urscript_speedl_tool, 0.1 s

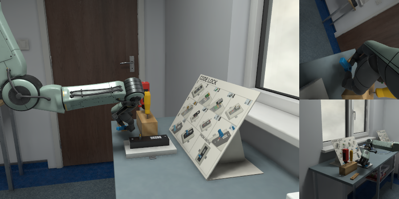R -105 353 930, 22 91 35, -66 -12 74, 9, tips 23 36 128, 24 75 131, 8 54 76, -14 52 68. Base. Camera 398, 0 24 97, 100 1 0

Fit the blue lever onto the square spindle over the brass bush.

speedl(in_tool([-0.005, -0.062, -0.040, 0.41, 0.10, 1.03]), a=5)
rq_move(255)
set_thumb([0.000, 0.000, 0.000])
set_index([0.000, -0.001, -0.011])
set_middle([0.000, 0.000, 0.000])
set_ring([0.000, 0.000, 0.000])
set_base([0.000, 0.000, 0.00])
